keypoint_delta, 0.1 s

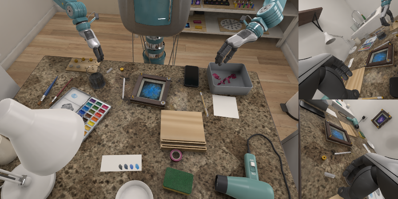R -259 586 713, 0 100 -1, 52 -1 -85, 27, tips 15 26 124, 24 67 125, 6 67 125. L 299 486 566, -29 94 -18, 78 34 52, 36, tips 14 -21 124, 21 -72 126, 4 -72 125. Base. Camera 672, 0 80 60, 100 0 0

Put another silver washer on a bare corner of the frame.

R439503506499500502499500501t500500500i500500500m500500500 L500500500504502502497499498t500500500m500500500 B500500500
